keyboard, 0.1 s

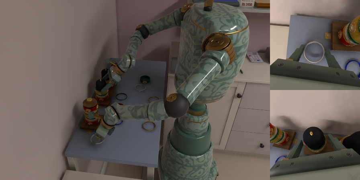R -190 791 1146, -72 68 -15, -20 0 98, 85. L -187 869 816, -47 87 14, 30 1 95, 71. Base. Camera 896, 0 58 81, 100 0 0

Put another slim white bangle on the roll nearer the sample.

R> d8 r1 w2 L> d15 r8 x10
